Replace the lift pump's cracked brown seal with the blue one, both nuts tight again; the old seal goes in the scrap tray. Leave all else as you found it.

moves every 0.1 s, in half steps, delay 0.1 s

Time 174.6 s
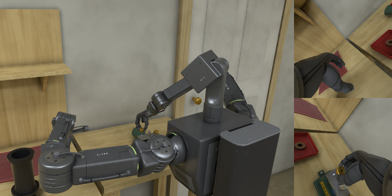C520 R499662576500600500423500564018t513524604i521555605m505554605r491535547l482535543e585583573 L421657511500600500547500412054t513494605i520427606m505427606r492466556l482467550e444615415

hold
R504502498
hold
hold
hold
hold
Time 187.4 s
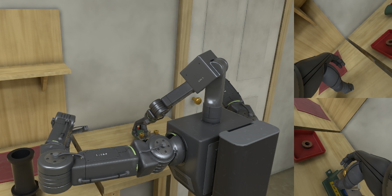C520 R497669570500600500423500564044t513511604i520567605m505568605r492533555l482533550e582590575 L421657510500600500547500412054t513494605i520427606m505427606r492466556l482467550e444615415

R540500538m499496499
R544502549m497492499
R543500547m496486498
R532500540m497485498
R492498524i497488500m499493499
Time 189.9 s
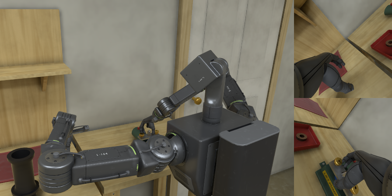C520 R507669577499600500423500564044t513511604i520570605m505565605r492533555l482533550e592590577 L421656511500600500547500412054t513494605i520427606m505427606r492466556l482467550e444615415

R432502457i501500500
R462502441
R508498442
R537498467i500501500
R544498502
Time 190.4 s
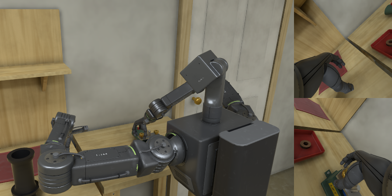C520 R497669570500600500423500564043t513511604i520567605m505567605r492533555l482533550e582593576 L421657510500600500547500412054t513494605i520427606m505427606r492466556l482467550e444615415

R540500529
R542500546
R544500549m497490500
R541500544m497486499
R514500531i496491500m498488499
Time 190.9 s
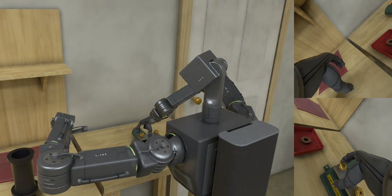C520 R504669574499600500422499563051t513511604i523576605m506574606r492533555l482533550e590593578 L420657510501600501547500412054t513494605i520427606m505427606r492466556l482467550e444615415

R469498514i497488500m499498500
R438498490i499493500m500502501
R432500457i500499500m501504500e424498484
R462500441i501501500e447494485
R504500444i501502500e482490491
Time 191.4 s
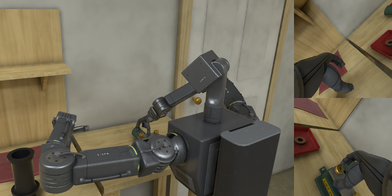C520 R499669576500600500423500564042t513511604i519565605m505566605r492533555l482533550e585593577 L421657510500600501547500412054t513494605i520427606m505427606r492466556l482467550e444615415

R533498469
R542498503i500501500
R538500530
R541500544m498495500
R542500550m497491500
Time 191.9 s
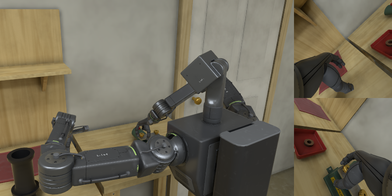C520 R501669570499600500422499563048t513511604i520567605m508575605r492533555l482533550e586592577 L421657510500600501547500412054t513494605i520427606m505427606r492466556l482467550e444615415

R539500545m497487499
R513500529i497491500m498490499
R470500507i498489500m500499500
R447500494500492500500t500504500i499503500m500496500
R454502490500476500500i500506500m501497500
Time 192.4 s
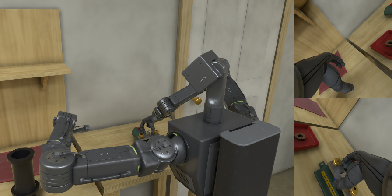C520 R505669578499600500423499564042t513511604i520567605m504564605r492533555l482533550e591593578 L422656511500600501547500412054t513494605i520427606m505427606r492466556l482467550e444615415

R477500494501470502500t500504500i500506500
Rt500501500i500498500m501500500
R504498500501488502500t500505499i500494500m500498499l500500499
R504498500t500501500i500498500m500500501l501500500
Rt500502500i500495500l501500500
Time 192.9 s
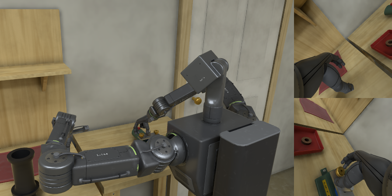C520 R499669577499600500415499552038t513515604i519570605m506561605r492533555l482533550e588594578 L421657511500600500547500412054t513494605i520427606m505427606r492466556l482467550e444615415

Ri500495500m500501500l500500501
hold
Ri501500500m500500499
Rt500507499i500498500m500496499r500500499l500500499
Rt499500500i500498500m500500501r500500501
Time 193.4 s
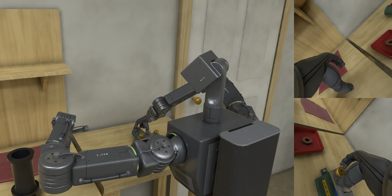C520 R499669577499600500414499552033t513517604i520564605m506562605r492533555l482533551e588594578 L421657510500600501547500412054t513494605i520427606m505427606r492466556l482467550e444615415

Rt500504500i500497500m500499500r500501500
R502500499500504500500t500500501m500499501r500500501
R504500498500506500500t500503500i500495500m500495500
Rt500504500l500500501
Rt500505500i500495500m500495500
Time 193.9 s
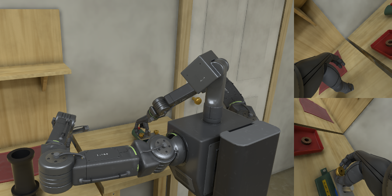C520 R499669577499600500416499554025t512521605i520559605m506557605r492533556l482533550e587594578 L421657510500600501547500412054t513494605i520427606m505427606r492466556l482467550e444615415

Rt500499500i500495500m500495500
Rt500499500i500495500m499500500
Rt501508498i500497499m500496498r500500499l500500499
Rt502521493i499493497m499491496r500500498l500500498
Rt503525492i498491497m500489496r500500497l501500498
R502498499500504500500t502522492l501500498
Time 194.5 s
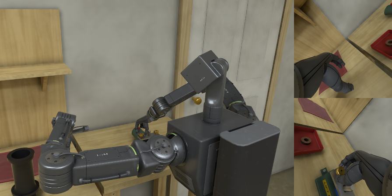C520 R499669576500600500416499554019t513524604i520555605m505554605r492533554l482533549e587594578 L421657510500600501547500412054t513494605i520427606m505427606r492466556l482467550e444615415

R502498499500516500500m500490496r500500497l501501498e486494496
R500498500500532500500i499490497
R502498499500544500500t502522492i499489497r500500498l500500498
R502498499500550500500t502521493i499490497r500500498l500500498
R503498501500552500500t504524491i498489497m499488495r500500498
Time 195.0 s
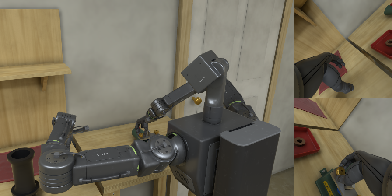C520 R499669576500600500426500568018t511524604i520555605m505555605r492533551l482533546e584593577 L421657510500600501547500412054t513494605i520427606m505427606r492466556l482467550e444615415

R503498501500552500500t504521492i498491497m499490495r500500498l500500498
R503498501500552500500r500501498
R503498501500552500500t505524491i498490497m500489496l500501498
R503498501501552502500t505521492i498491497m500491496
R503498501501552502500t505524491i498490497m500489496r499501499e453486475
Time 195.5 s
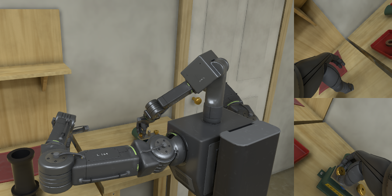C520 R499669576500600500455500590018t511524604i520554605m505554605r492534548l482534543e577593575 L421657510500600501547500412054t513494605i520427606m505427606r492466556l482467550e444615415

R503498501500552500500t506527489i498488496m500488495l500501499e450478470
R503498501500552500500t507530487i498487495m500486494
R503498501500552500500r500501499e453486471
R504498500500550500500e453484466
R504498500500540500500t510530487
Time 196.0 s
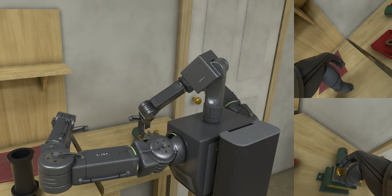C520 R499669576499600500490500600017t508524604i521553604m505554605r491535547l482535542e568591570 L421657510500600501547500412054t513494605i520427606m505427606r492466556l482467550e444615415

R504498500500530500500
R504498500500522500500e477494483
R504498500500520500500
R504498500500518500500t512530487r500501500e479490482
R504498500500518500500
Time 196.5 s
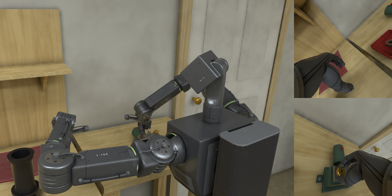C520 R499669576499600500510500599017t508524604i521553604m505554605r492536547l482535542e563588565 L421657510500600501547500412054t513494605i520427606m505427606r492466556l482467550e444615415

R504498498500498500500e498504501
hold
Rt513530486i497487495m499485493
hold
hold
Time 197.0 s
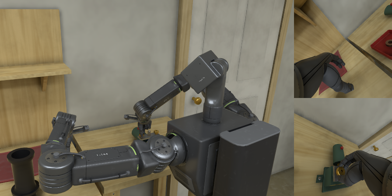C520 R499669576500600500510500599017t510525604i521554605m505554605r492536547l482535542e562588565 L421657511500600500547500412054t513494605i520427606m505427606r492466556l482467550e444615415

R503498501500496500500t510525490i497489496m500488494
R503498501500490500500t504510498i499496499m500495498
Rt499499500i500501500m499500500
R504496500t500499500i500501500m499501500
R504478500501496502500t500499500i500502500m500502500
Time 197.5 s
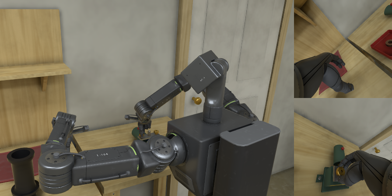C520 R499669576500600500506500600020t509522604i521555605m505555605r492536547l482535542e563588565 L421657510500600501547500412054t513494605i520427606m505427606r492466556l482467550e444615415

R508456498501492502500t501499500i500502500m500502500
R520438496500482500500t501495500i500505500m500505500r500500501l500500501
R539430493500470500500t502490500i500511501m500510500r500499504l501498502
R557436488500460500500t502487500i499514501m500513500r500499503l500498504e583440504
R572444487500456500500i499509500r500498505l501498504e598444505
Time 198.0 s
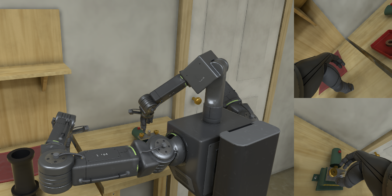C520 R502660576499600500494500600036t511515605i521564605m505563605r492536549l482534544e569583566 L421657510500600501547500412054t513494605i520427606m505427606r492466556l482467550e444615415

R583458486500454500500t501495500r500500503l500499504e607454507
R586468484499456498500r500500503
R591476484499456498500r500500502l500500502
R589482485499458498500
R580488485499468498500l500500501
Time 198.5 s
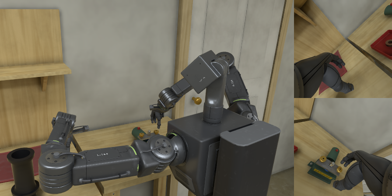C520 R518652573499600501464499593050t512508604i520570605m505571605r492535554l482533549e591574568 L421657510500600501547500412054t513494605i520427606m505427606r492466556l482467550e444615415

R563494487500480500500r500499501l500500501
R540498490
hold
Rr500500501
R503500501499500498500
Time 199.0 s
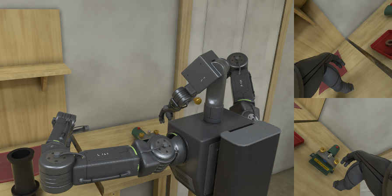C520 R528651571499600501453499588050t512508605i520570605m505571605r492534555l482533550e606574569 L421657510500600501547500412054t513494605i520427606m505427606r492466556l482467550e444615415

hold
hold
R504498498
hold
hold
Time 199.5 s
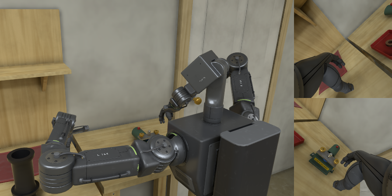C520 R528651571500600500453500588050t512508605i520570605m505571605r492534556l482533550e606574569 L421657510500600501547500412054t513494605i520427606m505427606r492466556l482467550e444615415

hold
hold
hold
hold
hold
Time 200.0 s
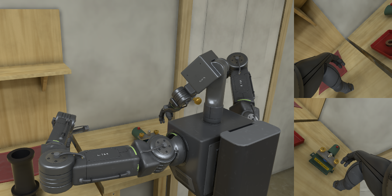C520 R528651571500600500453500588050t512508605i520570605m505571605r492534556l482533550e606574569 L421657510500600501547500412054t513494605i520427606m505427606r492466556l482467550e444615415

done
